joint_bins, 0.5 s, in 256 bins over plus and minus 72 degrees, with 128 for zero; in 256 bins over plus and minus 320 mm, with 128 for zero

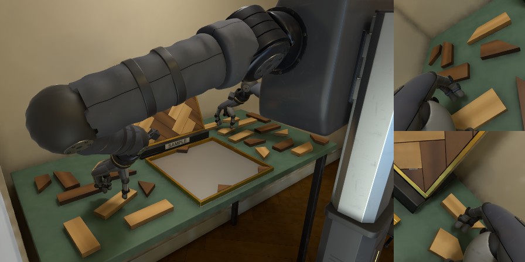R joints 14 27 -13 95 23 -65 10, 561 -279 847, 0 0 -100, 100 9 0, 53, tips 15 13 124, 24 81 126, 6 81 125, -10 40 66, -21 39 59. L joints 38 75 -81 119 12 -56 92, 420 352 847, 0 0 -100, -96 -29 0, 53, tips 15 -13 124, 24 -81 125, 6 -81 125, -10 -40 66, -22 -39 60. Torso joints 779. Base. Camera -254 657 1339, 67 -63 -39, -68 -73 1

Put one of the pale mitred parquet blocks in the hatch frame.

127 127 127 124 128 133 127 130 128 129 128 128 127 128 128 126 128 128 128 128 128 128 128 128 128 128 128 128 128 128 141 128 128 128 128 128 128 128 128 128 128 128 128 128 128 128 128 128 128 128
